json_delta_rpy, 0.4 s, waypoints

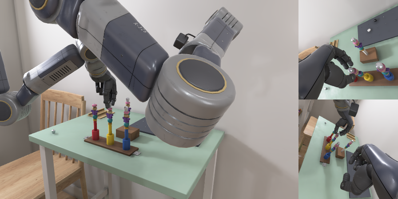R 359 -301 242, 6 16 -99, 34 92 17, 14, tips 17 27 106, 17 67 108, 6 44 74, -10 40 66, -21 39 59. L 377 -58 170, 3 1 -100, -93 -37 -3, 18, tips 16 -31 124, 24 -64 125, 7 -64 125, -10 -40 66, -21 -39 59. Base. Camera -215 -558 391, 84 47 -26, 49 -87 2

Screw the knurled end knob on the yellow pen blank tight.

{"right": {"position": {"x": 0.1, "y": -0.3, "z": -0.1}, "grip": 0.15, "thumb": {"thumb_x": 0.0, "thumb_y": 0.1, "thumb_z": 0.0}, "index": {"index_x": 0.0, "index_y": -0.2, "index_z": -0.1}, "middle": {"middle_x": -0.3, "middle_y": 0.2, "middle_z": -0.2}, "ring": {"ring_x": -0.1, "ring_y": 0.0, "ring_z": -0.5}, "little": {"little_x": 0.2, "little_y": -0.1, "little_z": 0.0}}, "left": {"position": {"x": 0.2, "y": -0.4, "z": 0.0}, "rotation": {"roll": 0.1, "pitch": 0.0, "yaw": -0.1}, "grip": 0.06, "thumb": {"thumb_x": -0.5, "thumb_y": -7.2, "thumb_z": 0.1}, "index": {"index_x": 0.0, "index_y": 5.9, "index_z": 0.1}, "middle": {"middle_x": 0.0, "middle_y": 7.0, "middle_z": 0.1}, "ring": {"ring_x": -0.1, "ring_y": -0.1, "ring_z": -0.3}, "little": {"little_x": 0.2, "little_y": 0.0, "little_z": -0.3}}}
